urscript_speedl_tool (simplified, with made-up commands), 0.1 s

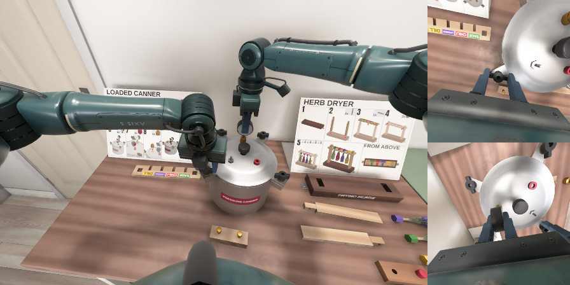R 98 317 441, 0 100 0, -11 0 -99, 19. L -21 373 325, 4 97 24, 99 0 -16, 38. Base. Camera 569, 0 65 76, 100 0 0

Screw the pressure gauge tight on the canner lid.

right: speedl(in_tool([0.000, 0.000, 0.000, 0.00, 0.00, 0.00]), a=5)
right: rq_move(171)
left: speedl(in_tool([0.000, 0.000, 0.000, 0.00, 0.00, 0.00]), a=5)
left: rq_move(133)
set_base([0.000, 0.000, 0.00])
